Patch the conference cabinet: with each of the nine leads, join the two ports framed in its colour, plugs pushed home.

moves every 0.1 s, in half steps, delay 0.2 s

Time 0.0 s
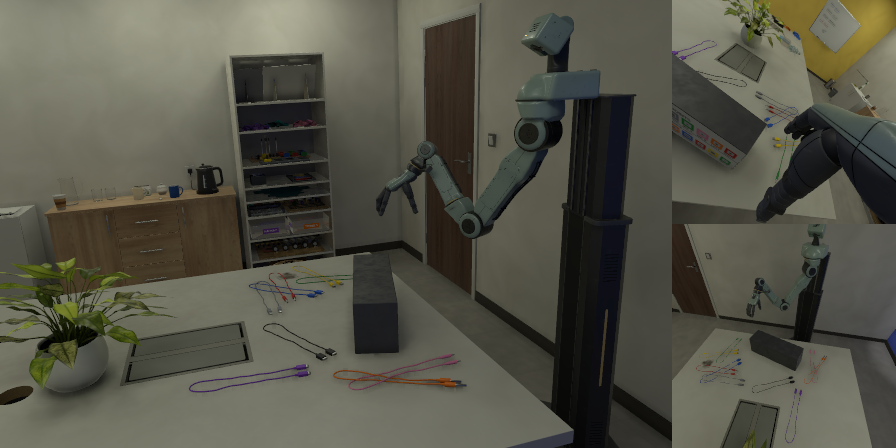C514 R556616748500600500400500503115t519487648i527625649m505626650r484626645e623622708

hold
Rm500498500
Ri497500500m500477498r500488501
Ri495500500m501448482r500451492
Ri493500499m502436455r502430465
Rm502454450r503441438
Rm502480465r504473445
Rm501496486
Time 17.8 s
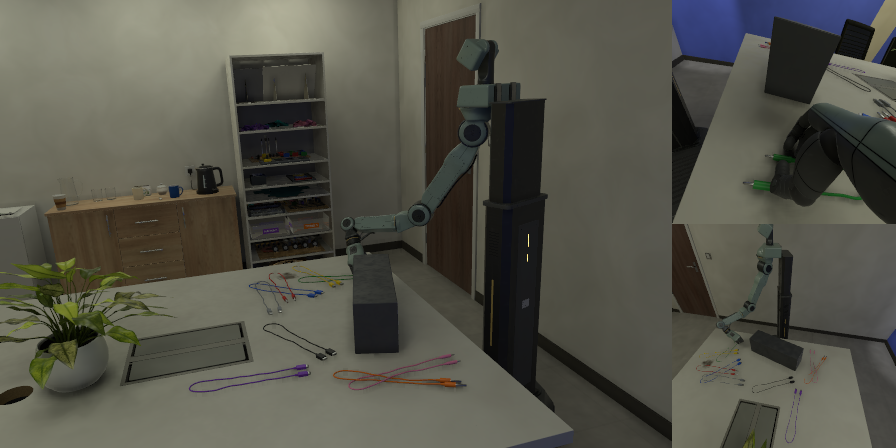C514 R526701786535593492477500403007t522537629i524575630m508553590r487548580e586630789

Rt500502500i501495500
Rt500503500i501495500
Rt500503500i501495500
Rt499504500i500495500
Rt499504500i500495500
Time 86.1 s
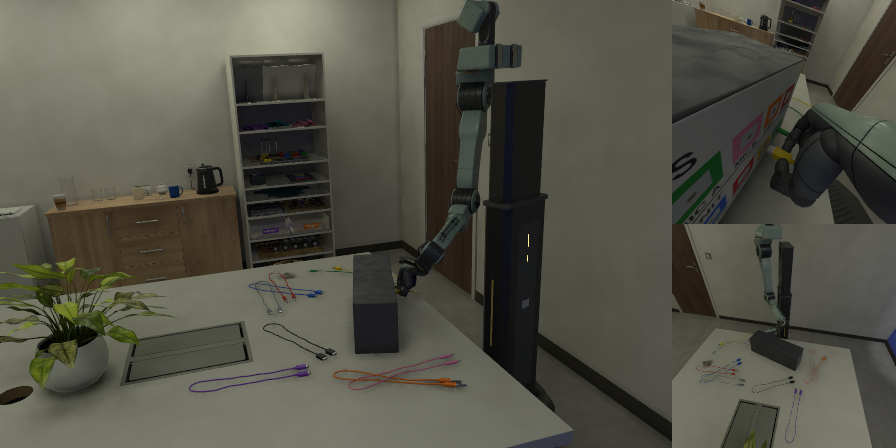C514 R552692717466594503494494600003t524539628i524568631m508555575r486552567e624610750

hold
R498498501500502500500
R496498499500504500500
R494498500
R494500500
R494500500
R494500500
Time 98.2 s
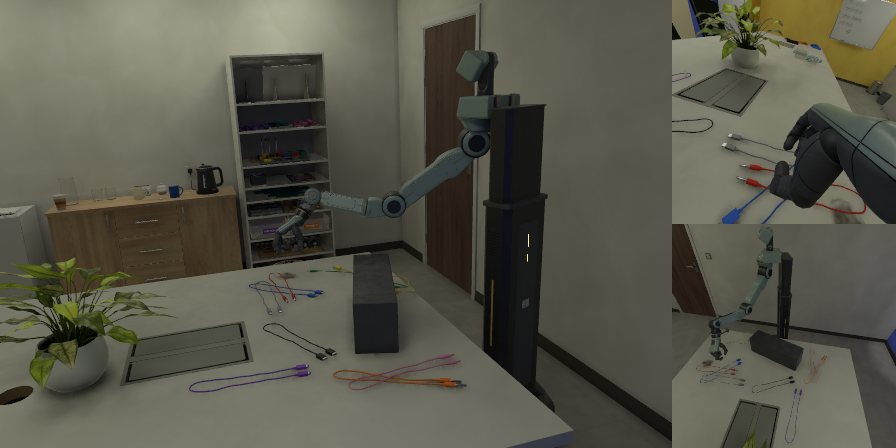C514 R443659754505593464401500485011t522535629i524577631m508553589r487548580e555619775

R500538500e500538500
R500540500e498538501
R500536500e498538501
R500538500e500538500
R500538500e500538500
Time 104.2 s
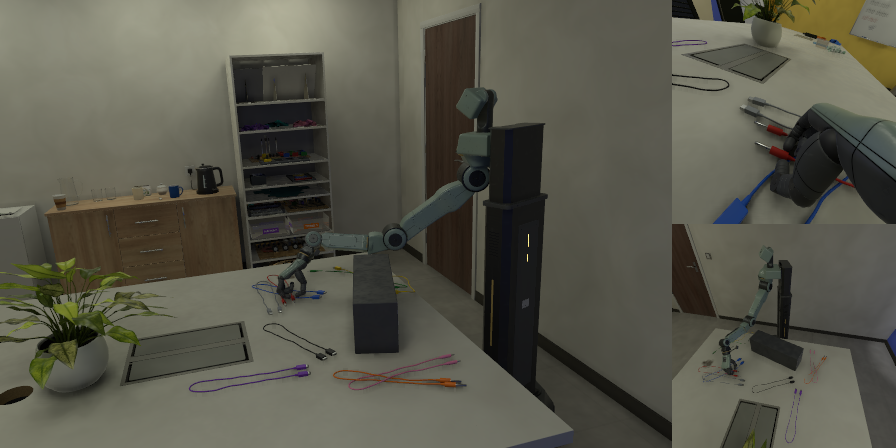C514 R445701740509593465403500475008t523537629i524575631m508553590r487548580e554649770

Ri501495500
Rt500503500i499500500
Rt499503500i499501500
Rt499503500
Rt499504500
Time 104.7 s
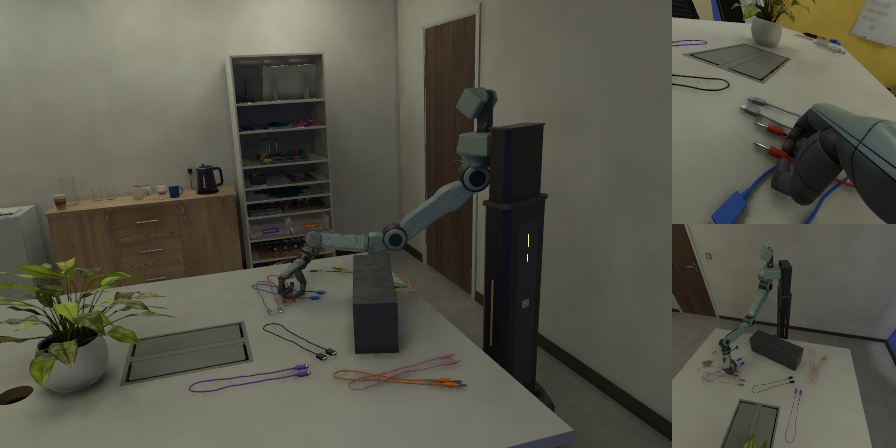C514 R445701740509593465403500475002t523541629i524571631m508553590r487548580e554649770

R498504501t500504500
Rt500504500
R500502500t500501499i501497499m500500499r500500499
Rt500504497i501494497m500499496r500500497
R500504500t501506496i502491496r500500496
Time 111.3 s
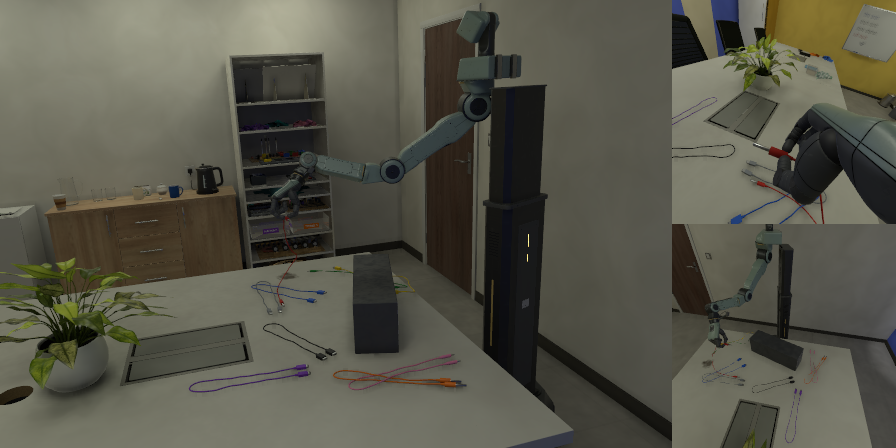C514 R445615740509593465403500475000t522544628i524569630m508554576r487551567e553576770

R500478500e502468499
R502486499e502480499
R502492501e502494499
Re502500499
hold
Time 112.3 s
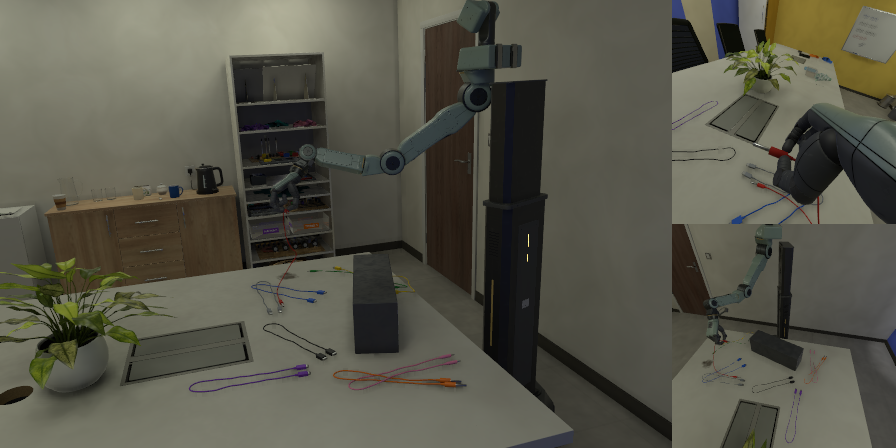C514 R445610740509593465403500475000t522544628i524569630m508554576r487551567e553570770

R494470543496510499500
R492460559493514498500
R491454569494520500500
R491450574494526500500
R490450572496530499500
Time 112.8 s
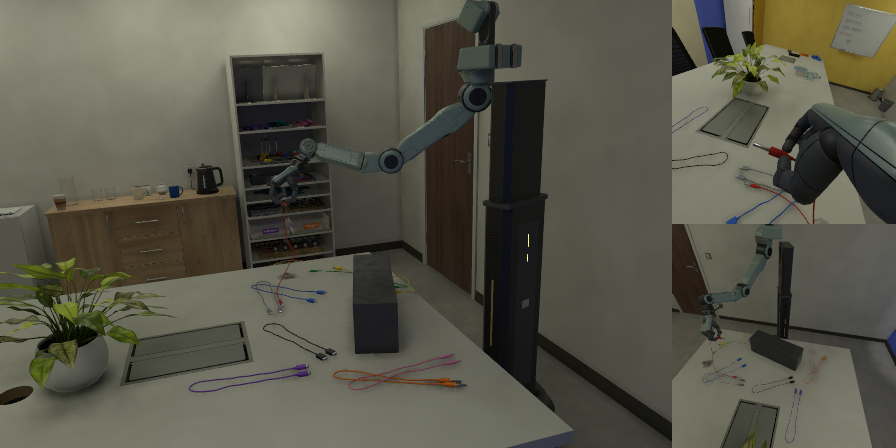C514 R443600755504591459401500490000t522544628i524569630m508554576r487551567e553569776

R489448570498534499500
R493448569500532500500
R493444569500530500500
R492442565500524500500
R492440563502516499500
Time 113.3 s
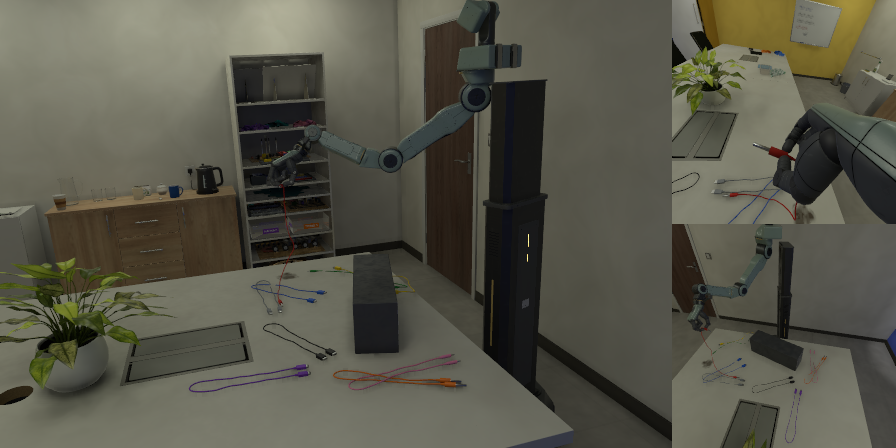C514 R440585774492590458402500520000t522544628i524569630m508554576r487551567e554568782

R493438562502512499500
R494434558500508500500
R495430554500504500500
R498426549
R501424546
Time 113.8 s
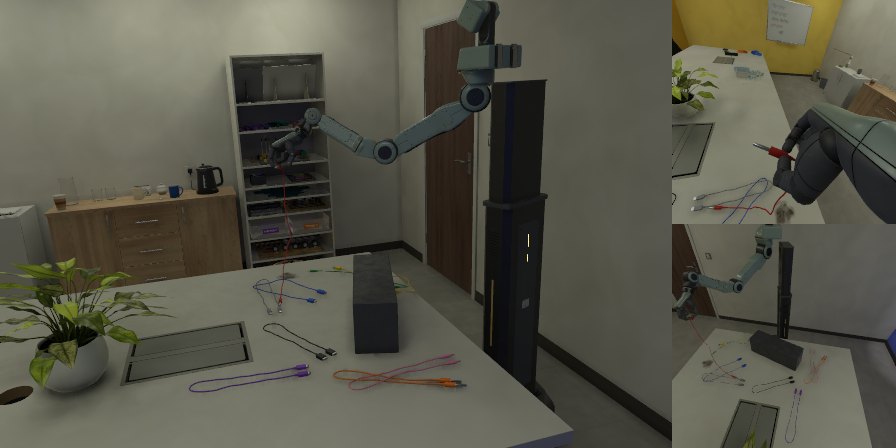C514 R438569789488590459404500528000t522544628i524569630m508554576r487551567e549558790

R504422541
R506418534500502500500
R508416527
R513414521498502501500
R517414514494504502500
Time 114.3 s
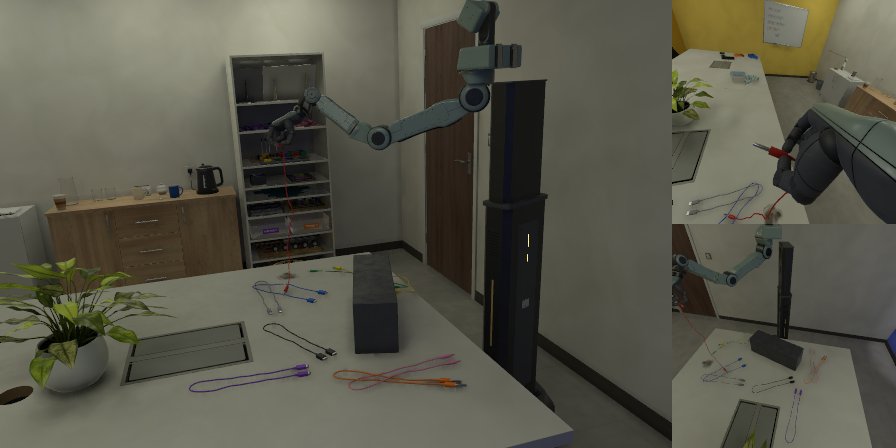C514 R439547800488590459404500529000t522544628i524569630m508554576r487551567e545544797

R519414507491508505500
R521416502485512506500
R522426498479516508500
R522438496476518511500
R519452492476518509500
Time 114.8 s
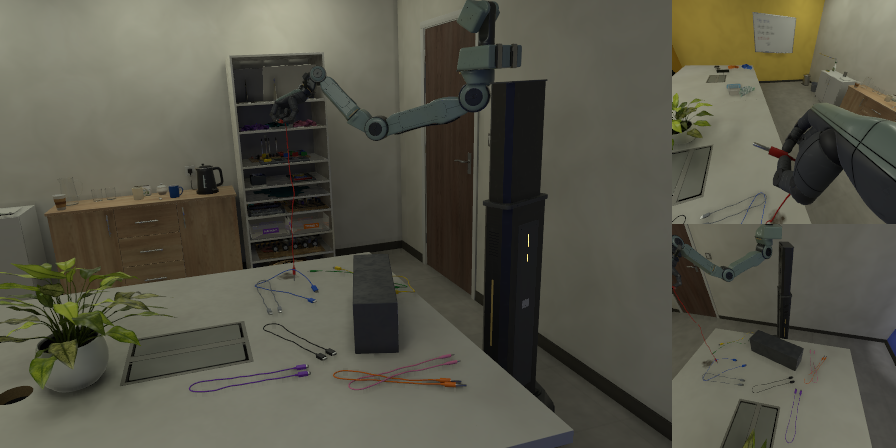C514 R444522801477583449408499540000t522544628i524569630m508554576r487551567e544538801

R515464494478518509500
R510474493483512507500
R507484494489508505500
R504492499492506502500
R502496499
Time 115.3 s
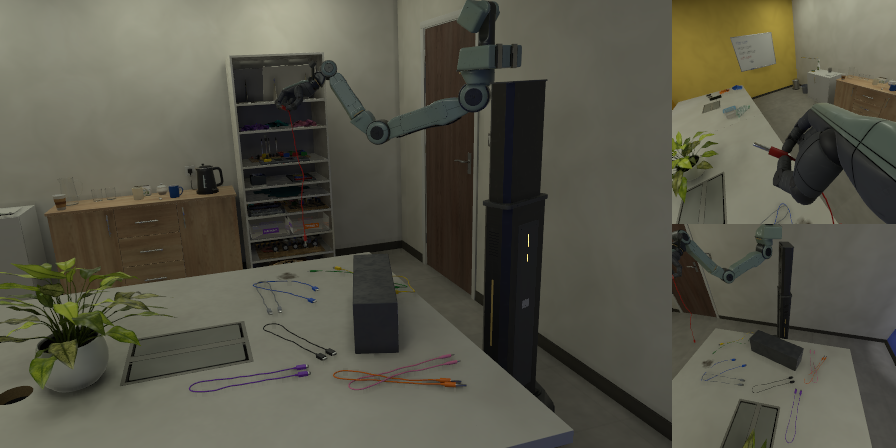C514 R447514799464572441414499551000t522544628i524569630m508554576r487551567e546543801

R500498500498500501500
R500498500
hold
hold
hold
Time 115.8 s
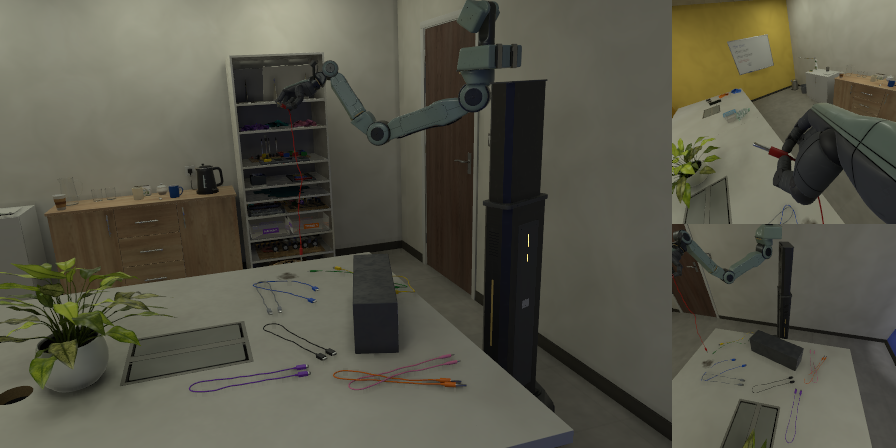C514 R447513799463571440415500552000t522544628i524569630m508554576r487551567e546543802

hold
hold
hold
hold
hold
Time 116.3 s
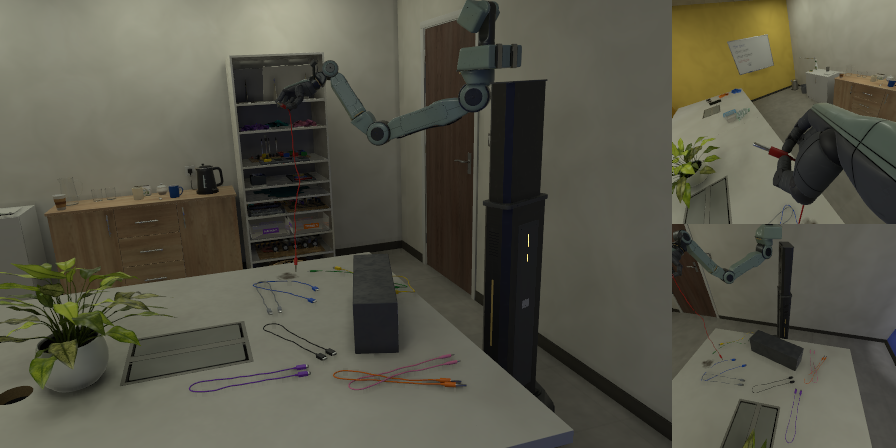C514 R447513799463571440415500552000t522544628i524569630m508554576r487551567e546543802

hold
hold
hold
hold
hold
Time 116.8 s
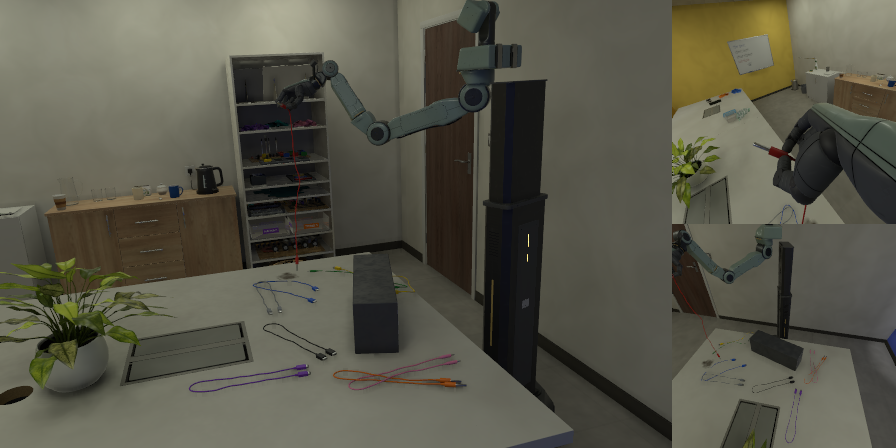C514 R447513799463571440415500552000t522544628i524569630m508554576r487551567e546543802

hold
hold
hold
hold
hold
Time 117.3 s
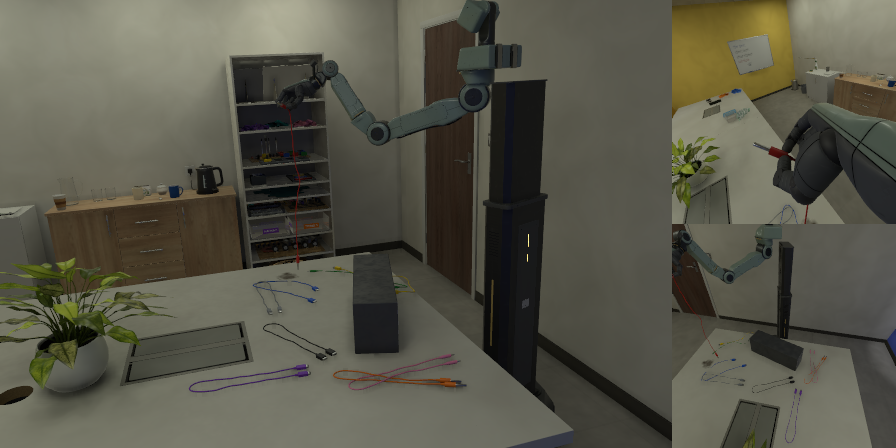C514 R447513799463571440415500552000t522544628i524569630m508554576r487551567e546543802

hold
hold
hold
hold
hold
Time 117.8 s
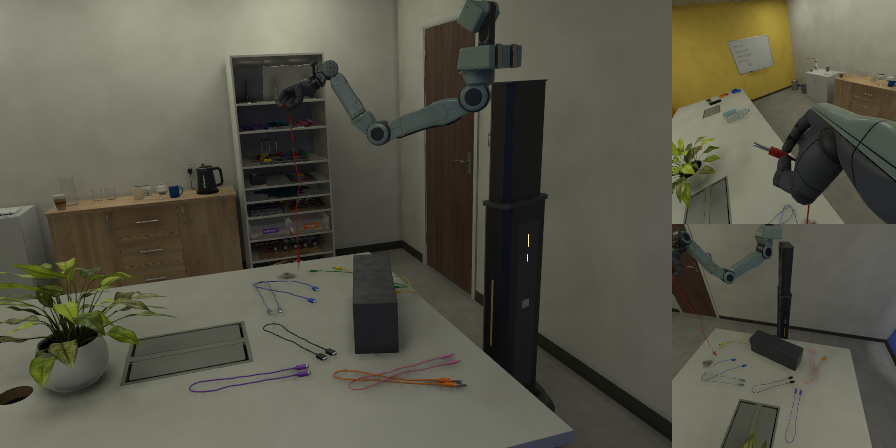C514 R447513799463571440415500552000t522544628i524569630m508554576r487551567e546543802

hold
hold
hold
hold
hold
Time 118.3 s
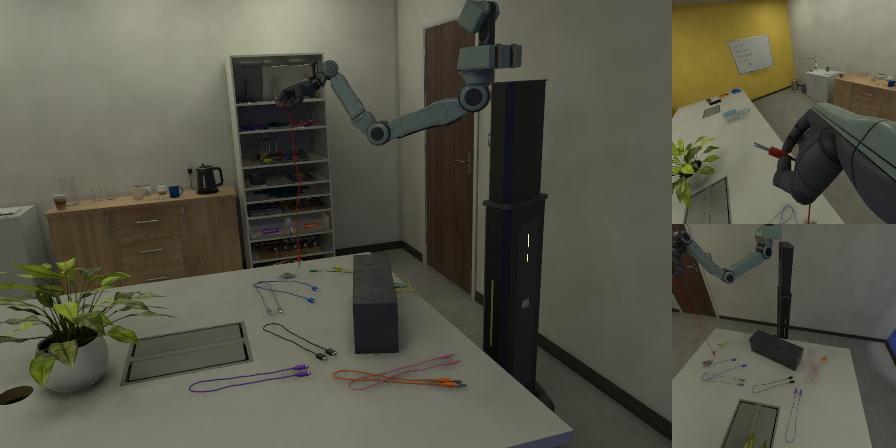C514 R447513799463571440415500552000t522544628i524569630m508554576r487551567e546543802

hold
hold
hold
hold
hold
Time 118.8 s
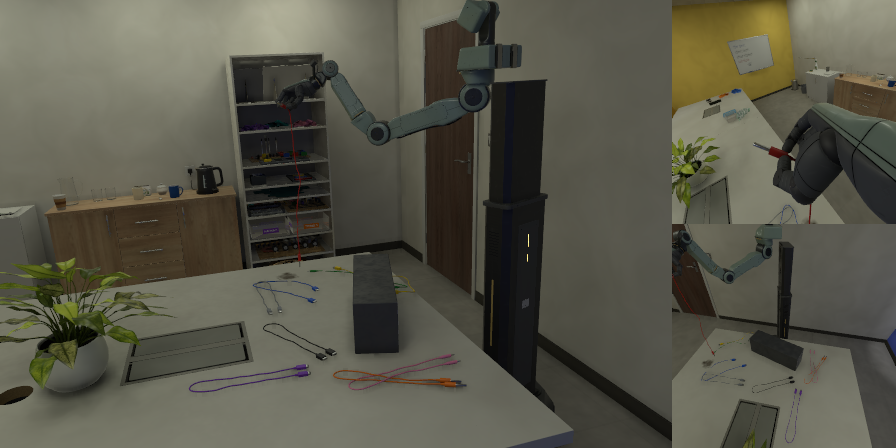C514 R447513799463571440415500552000t522544628i524569630m508554576r487551567e546543802

hold
hold
hold
hold
hold
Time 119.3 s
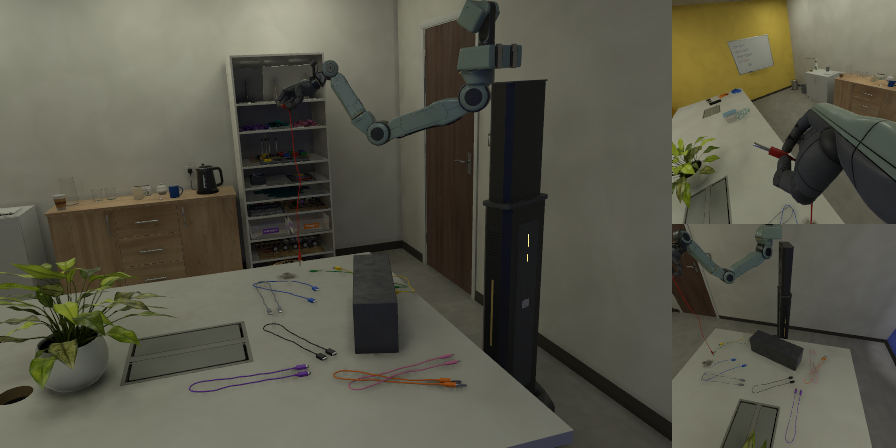C514 R447513799463571440415500552000t522544628i524569630m508554576r487551567e546543802

hold
hold
hold
hold
hold
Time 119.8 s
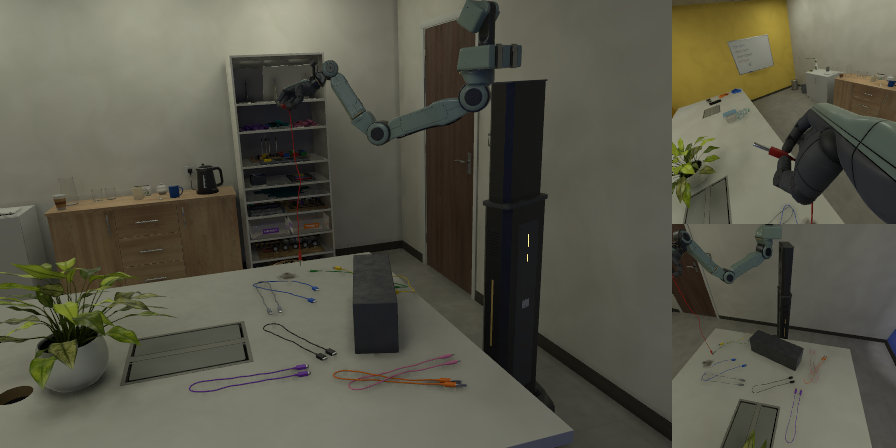C514 R447513799463571440415500552000t522544628i524569630m508554576r487551567e546543802

hold
hold
hold
hold
hold
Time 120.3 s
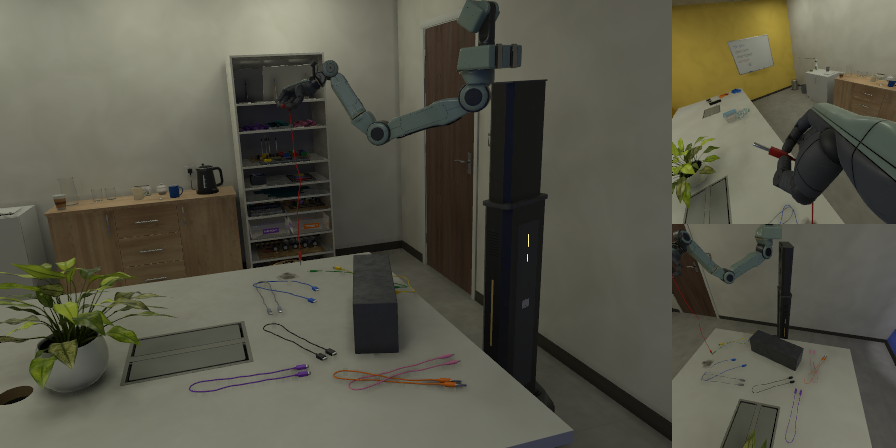C514 R447513799463571440415500552000t522544628i524569630m508554576r487551567e546543802

hold
hold
hold
hold
hold
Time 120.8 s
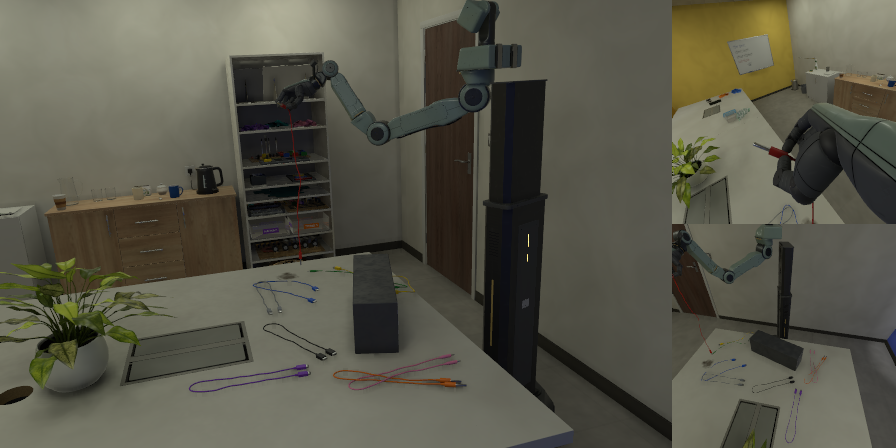C514 R447513799463571440415500552000t522544628i524569630m508554576r487551567e546543802

hold
hold
hold
hold
hold
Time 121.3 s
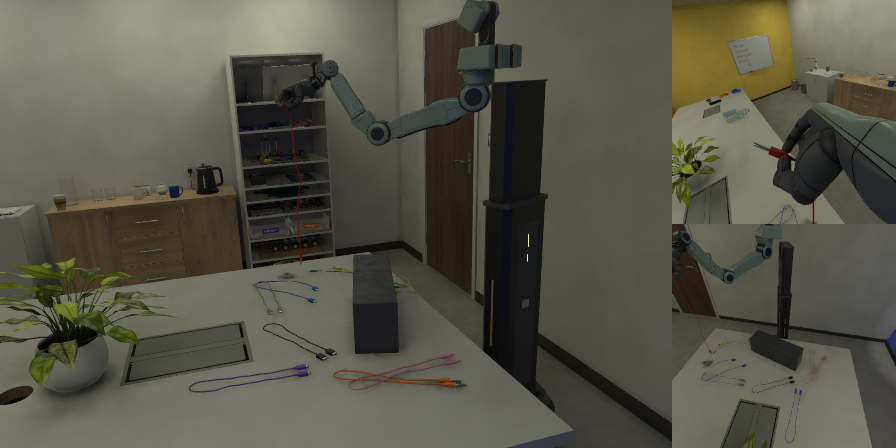C514 R447513799463571440415500552000t522544628i524569630m508554576r487551567e546543802

hold
hold
hold
hold
hold
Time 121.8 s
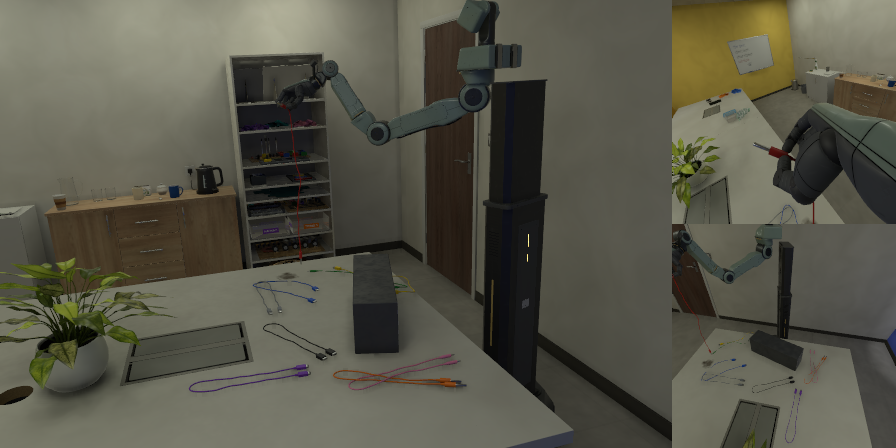C514 R447513799463571440415500552000t522544628i524569630m508554576r487551567e546543802

hold
hold
hold
hold
hold
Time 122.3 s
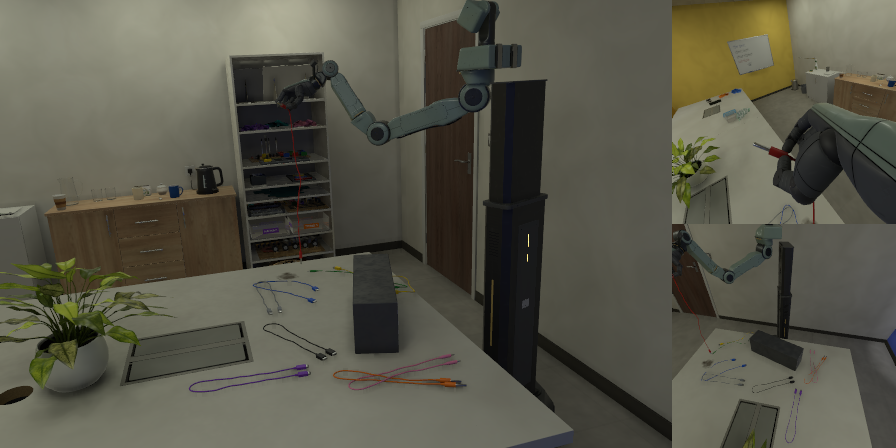C514 R447513799463571440415500552000t522544628i524569630m508554576r487551567e546543802

hold
hold
R508508500
R520518496
R531530493
R539540491
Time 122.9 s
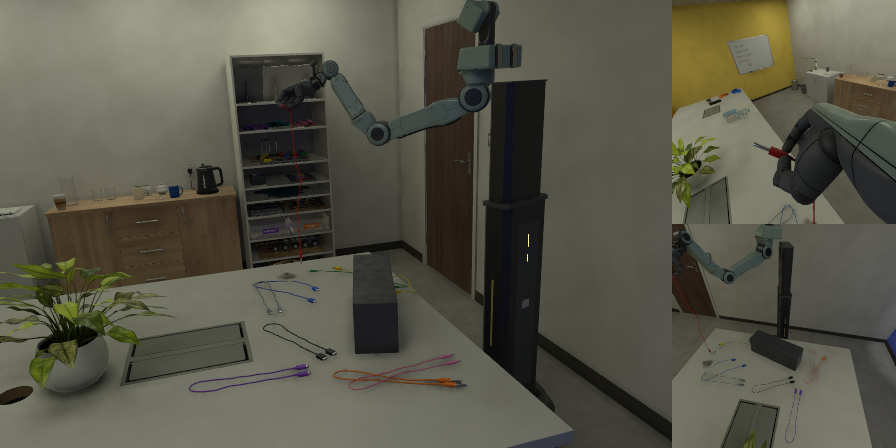C514 R449515798463571440415500552000t522544628i524569630m508554576r487551567e547546801

R551554489
R562564486
R570570483500500500500
R574574482499502498500
R574576482499506498500
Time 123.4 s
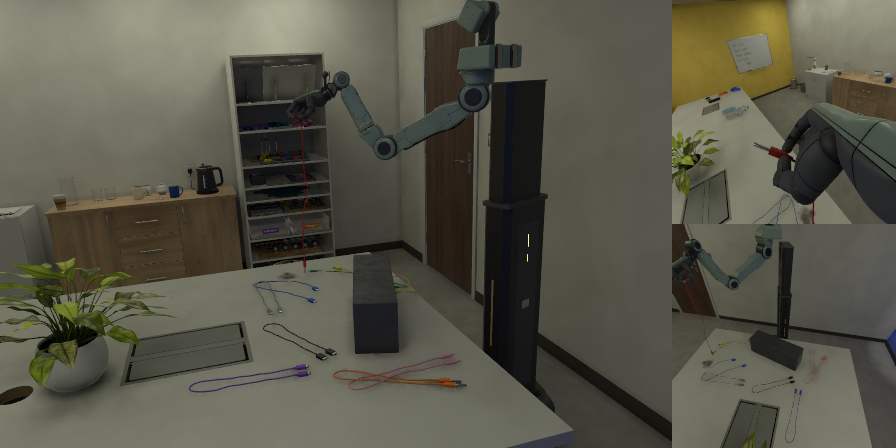C514 R462528795462571440415499553000t522544628i524569630m508554576r487551567e557566799

R572576481499510498500
R571574479499518498500
R567570478499526498500
R557560481499530498500
R545548483500534500500
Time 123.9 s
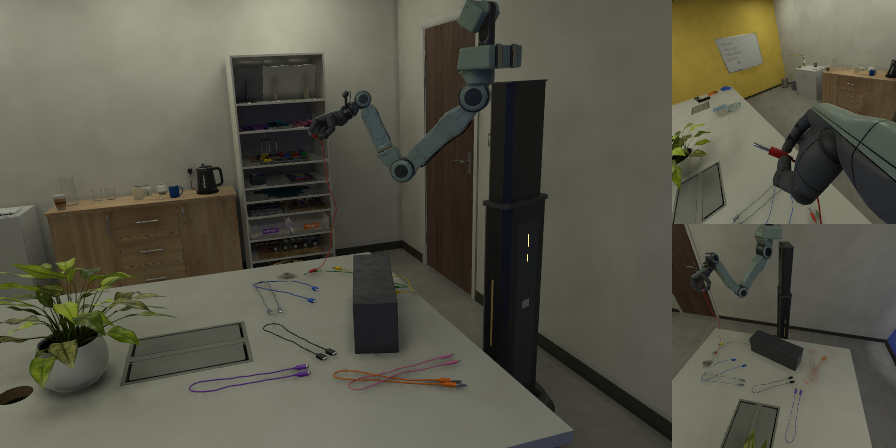C514 R481549791455570445423500563000t522544628i524569630m508554576r487551567e575589789

R537540485502536499500
R535538485501536498500
R533536486499536498500
R533534486499536498500
R535534485501536498500
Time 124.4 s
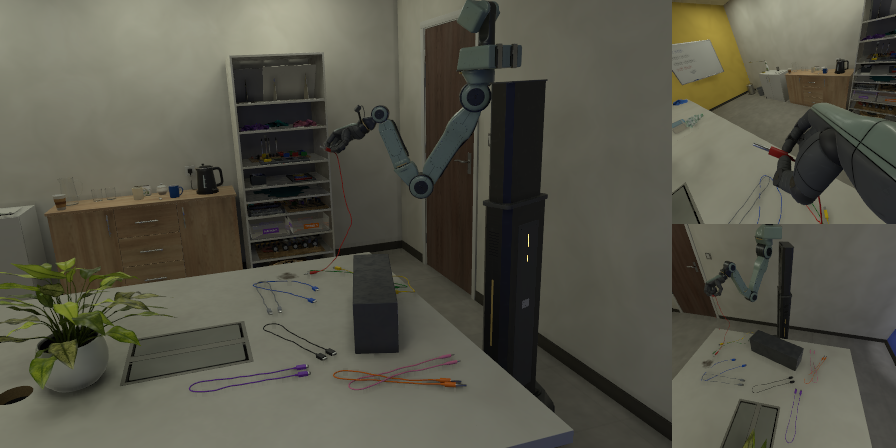C514 R493561787439570463448500585000t522544628i524569630m508554576r487551567e589600775

R535536485502536499500
R537540483500538500500
R542544479500536500500
R553554474499534498500
R564564469499530498500
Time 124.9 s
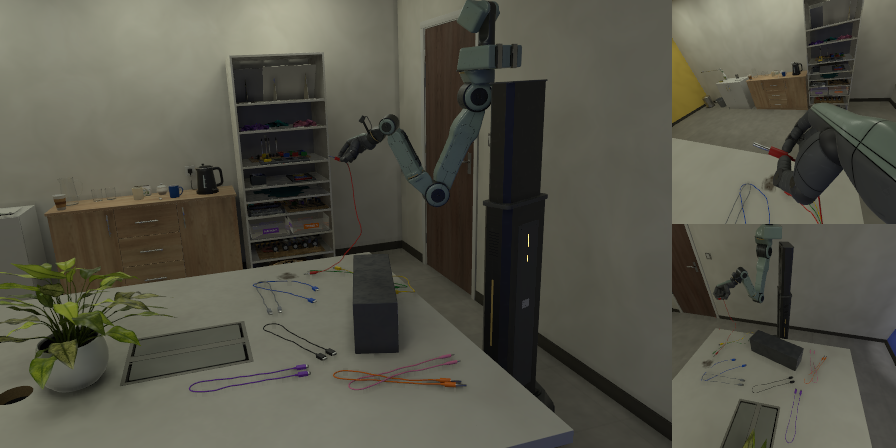C514 R504573784430570488483500599000t522544628i524569630m508554576r487551567e602606765

R569568465502522499500
R571570464502514499500
R570572462499506498500
R570572461498502499500
R567574459
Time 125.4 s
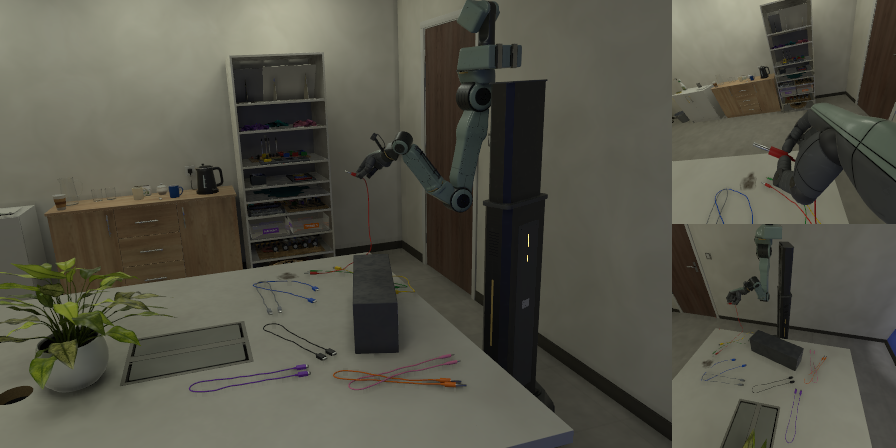C514 R523591775429570502502500600000t522544628i524569630m508554576r487551567e627612764

R565574458499500498500
R564574456498500499500
R563574452495500497500
R560574451491498497500
R559574451485498498500
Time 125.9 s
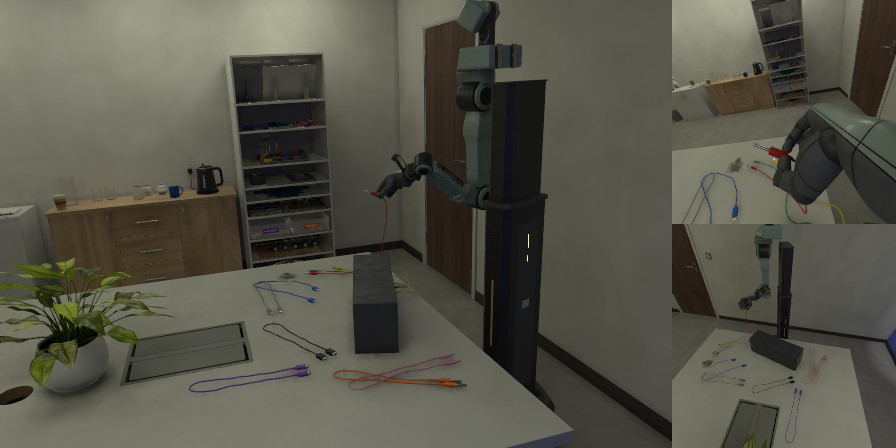C514 R541611763429570501503501600000t522544628i524569630m508554576r487551567e648611776

R553570453477498499500
R547568455468498497500
R541566455464498492500
R538566451465496487500
R535566448473492479500
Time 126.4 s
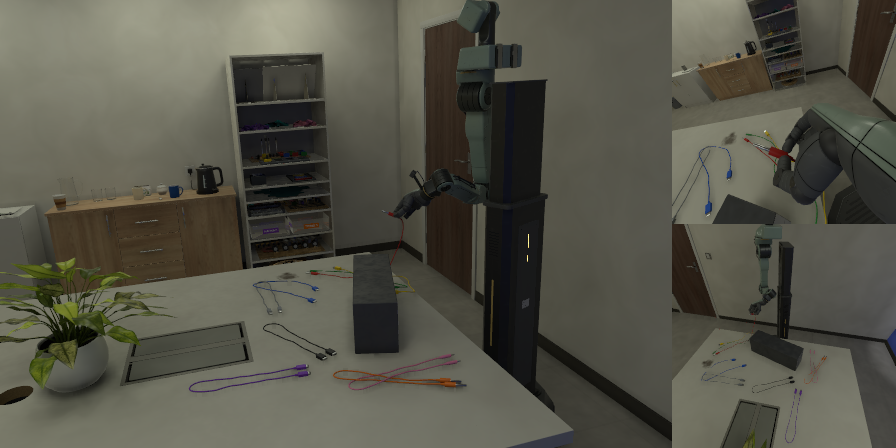C514 R554628751429569487503521598000t522544628i524569630m508554576r487551567e655608787

R532568445483488470500
R526572440490486467500
R523576437497488470500
R518576434499490477500
R516578433499494484500
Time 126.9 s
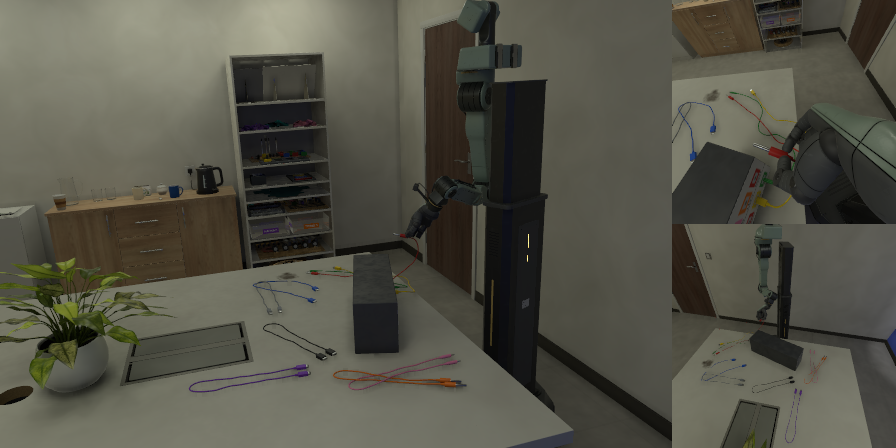C514 R564649734449580469503537593000t522544628i524569630m508554576r487551567e652609786

R513580431503496491500
R511578430507498494500
R508572435513498496500
R503566441520500496500
R498558451524500495500
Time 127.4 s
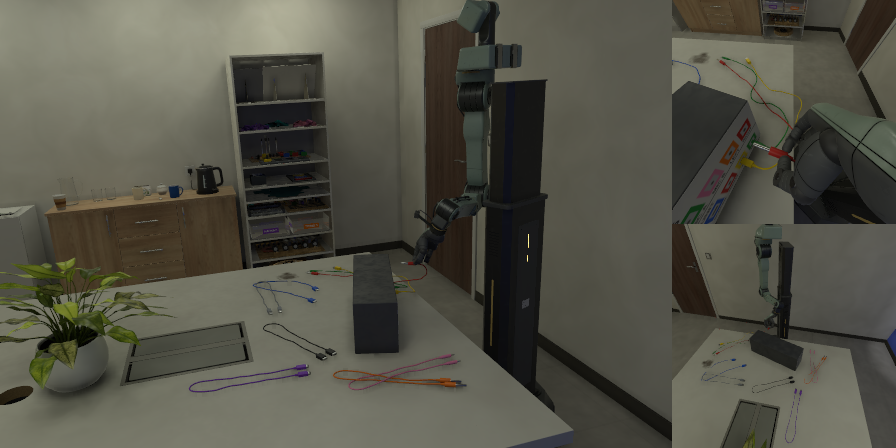C514 R568671715456586474503530595000t522544628i524569630m508554576r487551567e640612774

R493548462527500494500
R491542471527502494500
R489538476523504493500
R487534479521504492500
R489530483519504492500
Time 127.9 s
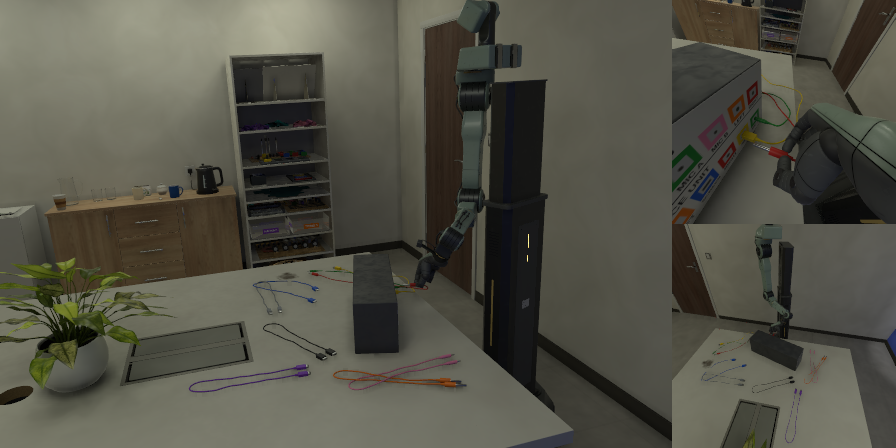C514 R567684706459591495505508600000t522544628i524569630m508554576r487551567e628610751

R490526486515504494500
R493518492509502495500
R496508495505500496500
R498504499
hold
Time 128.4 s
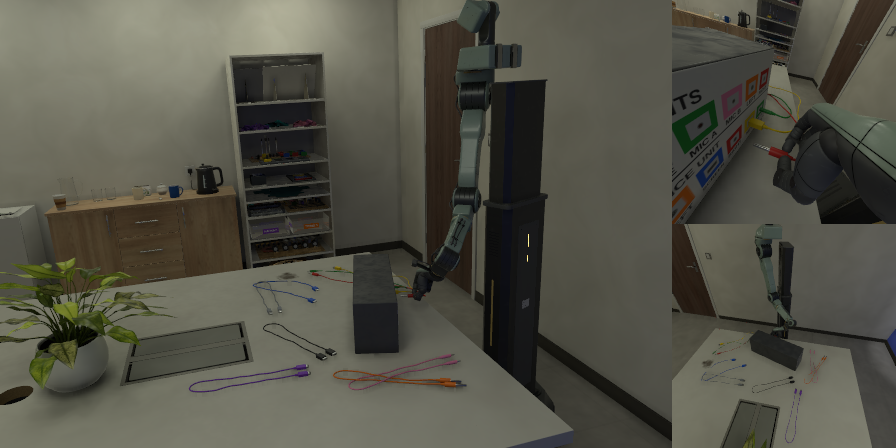C514 R564692703464593509508493599000t522544628i524569630m508554576r487551567e621606737

R501500502
hold
hold
R490500501501502502500
R480500502
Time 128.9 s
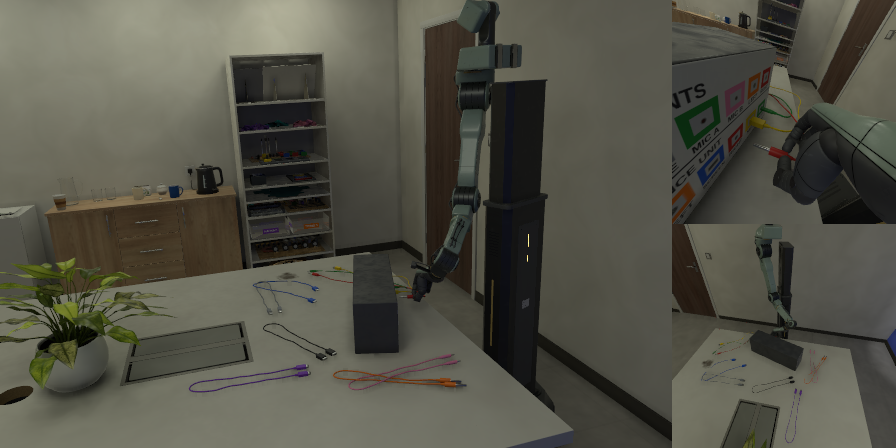C514 R564692703465593509508493599000t522544628i524569630m508554576r487551567e621606736

R475500501
R477498501
R484498501
R490500501
R496500499
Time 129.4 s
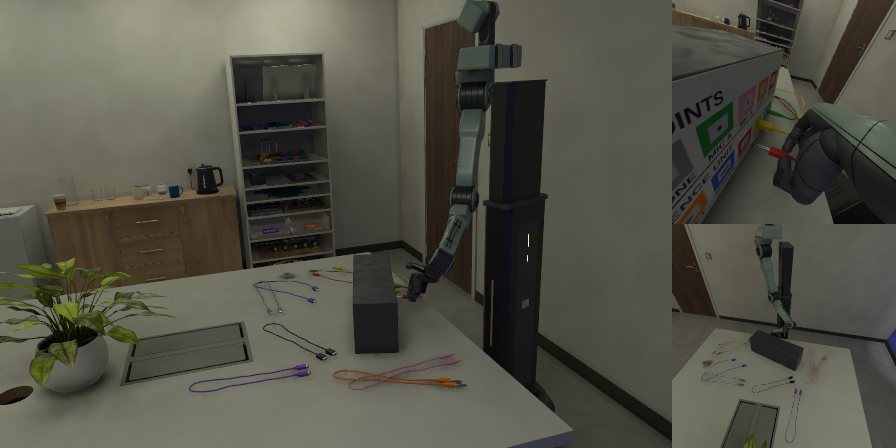C514 R558692704464593510509493599000t522544628i524569630m508554576r487551567e618605734

hold
hold
Rt503512495
hold
hold
hold
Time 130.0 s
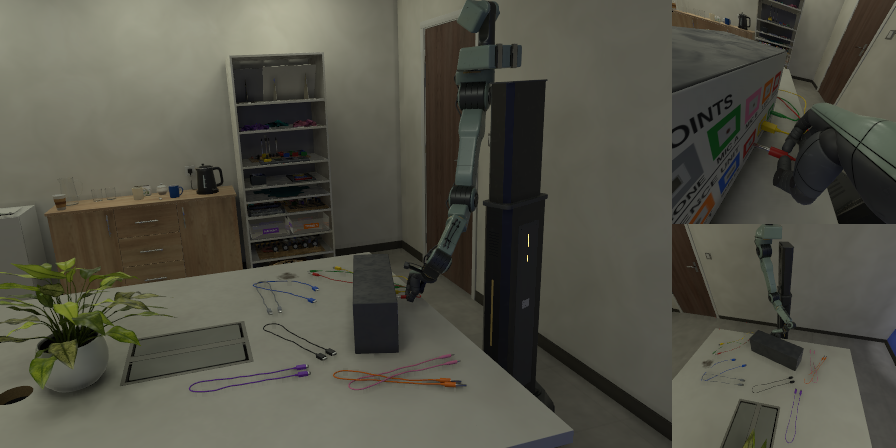C514 R558692703464593510509493599000t522544628i524569630m508554576r487551567e618605734

R498500501498502501500
R496500501498504501500
R494498502
R492498500499502498500
R492500500
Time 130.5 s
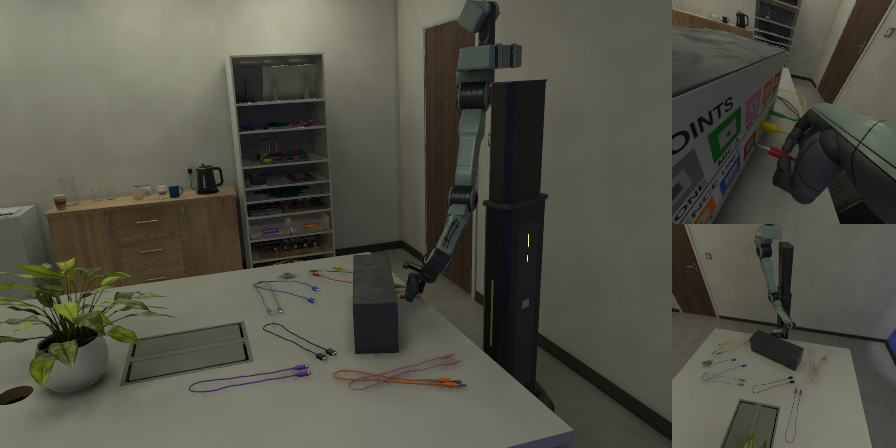C514 R557692704464593510510494599000t523544628i524570630m508554576r487551567e617604734

R492500500
R489500499
R487500498
R487500498
hold
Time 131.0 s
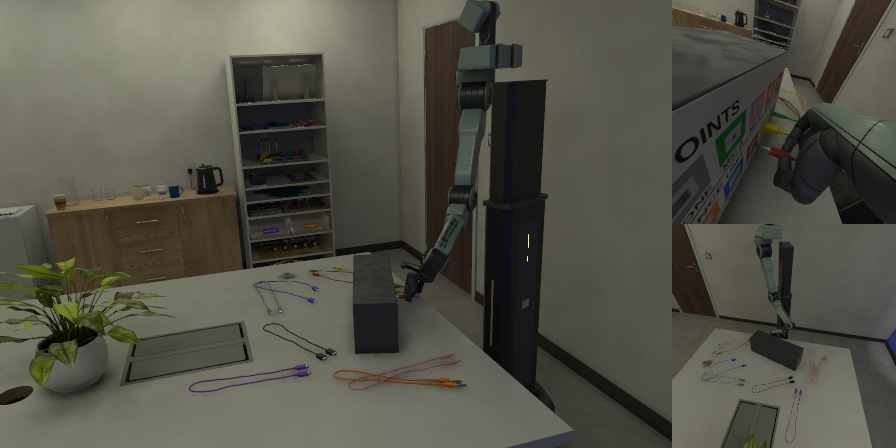C514 R554692703465593509511494599000t522544628i524570630m508554576r487551567e616604733

R501500502
hold
hold
hold
R496500501t503515492i503486492
